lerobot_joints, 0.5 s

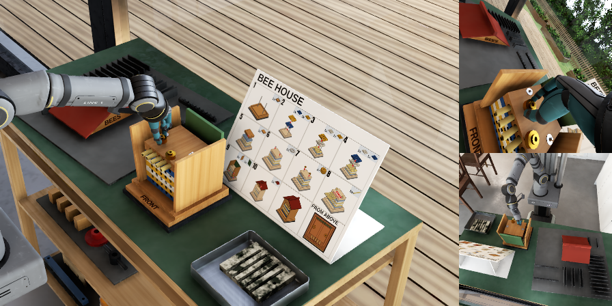R joints 47 18 36 95 22 45 -58, 532 -49 179, 1 0 -100, 86 51 1, 10, tips 12 24 104, 13 54 105, 6 37 54. Torso joints 496. Base. Camera -181 -1167 1131, 51 61 -60, 78 -63 1
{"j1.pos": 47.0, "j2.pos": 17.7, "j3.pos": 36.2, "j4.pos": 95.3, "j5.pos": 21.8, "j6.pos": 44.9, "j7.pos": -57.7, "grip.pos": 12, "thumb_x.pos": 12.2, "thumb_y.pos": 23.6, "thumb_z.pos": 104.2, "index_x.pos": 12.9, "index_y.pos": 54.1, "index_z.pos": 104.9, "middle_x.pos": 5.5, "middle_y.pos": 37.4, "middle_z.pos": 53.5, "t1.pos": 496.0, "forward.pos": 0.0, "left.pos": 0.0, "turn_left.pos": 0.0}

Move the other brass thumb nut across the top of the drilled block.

{"j1.pos": 49.3, "j2.pos": 14.9, "j3.pos": 37.1, "j4.pos": 100.7, "j5.pos": 25.1, "j6.pos": 43.4, "j7.pos": -61.1, "grip.pos": 0, "thumb_x.pos": 14.2, "thumb_y.pos": 35.6, "thumb_z.pos": 101.2, "index_x.pos": 14.9, "index_y.pos": 43.1, "index_z.pos": 101.9, "middle_x.pos": 5.5, "middle_y.pos": 37.4, "middle_z.pos": 52.5, "t1.pos": 496.0, "forward.pos": 0.0, "left.pos": -0.1, "turn_left.pos": 0.0}
